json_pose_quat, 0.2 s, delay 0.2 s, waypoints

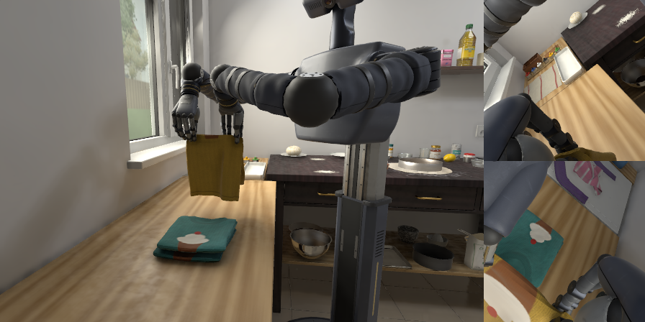R 418 -271 1130, -12 -16 -98, 61 76 -20, 1, tips 15 35 125, 21 51 126, 8 51 126, -12 47 122, -28 49 109. L 300 -178 1127, -13 -16 -98, 61 76 -20, 3, tips 15 -35 125, 21 -52 126, 7 -53 127, -13 -49 123, -28 -49 109. Base. Camera 746 586 1206, -51 -84 -17, -86 52 0
{"right": {"position": [0.418, -0.271, 1.130], "rotation": [0.032, -0.330, -0.939, 0.097], "gripper": 0.001, "thumb": [0.015, 0.035, 0.125], "index": [0.021, 0.051, 0.126], "middle": [0.008, 0.051, 0.126], "ring": [-0.012, 0.047, 0.122], "little": [-0.028, 0.049, 0.109]}, "left": {"position": [0.300, -0.178, 1.127], "rotation": [0.034, -0.331, -0.938, 0.095], "gripper": 0.003, "thumb": [0.015, -0.035, 0.125], "index": [0.021, -0.052, 0.126], "middle": [0.007, -0.053, 0.127], "ring": [-0.013, -0.049, 0.123], "little": [-0.028, -0.049, 0.109]}, "base": [0.000, 0.000, 0.000]}

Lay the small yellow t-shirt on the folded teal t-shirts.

{"right": {"position": [0.424, -0.271, 1.127], "rotation": [0.035, -0.330, -0.938, 0.100], "gripper": 0.000, "thumb": [0.020, 0.074, 0.104], "index": [0.018, 0.028, 0.115], "middle": [0.005, 0.041, 0.120], "ring": [-0.012, 0.048, 0.122], "little": [-0.028, 0.050, 0.109]}, "left": {"position": [0.306, -0.178, 1.126], "rotation": [0.037, -0.330, -0.938, 0.096], "gripper": 0.000, "thumb": [0.020, -0.075, 0.105], "index": [0.019, -0.028, 0.115], "middle": [0.005, -0.040, 0.119], "ring": [-0.012, -0.046, 0.122]}}
